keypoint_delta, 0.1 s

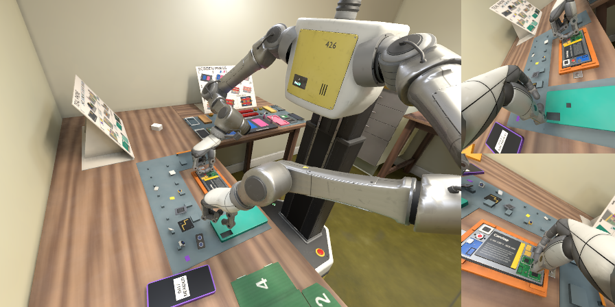R -64 508 646, 5 99 -14, -91 -1 -41, 0, tips 19 45 121, 21 56 122, 7 48 71, -11 45 63. L 5 475 390, 0 100 0, 86 0 -51, 2, tips 17 -37 122, 19 -65 124, 7 -47 80, -11 -44 71. Base. Camera 528, 4 54 84, 100 -7 0

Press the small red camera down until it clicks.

R500508499502499502502500502t501509498i501491497m500500497r500501498 L499500500497500502505500497t500500500i500500500m500500500r500500500 B500500500
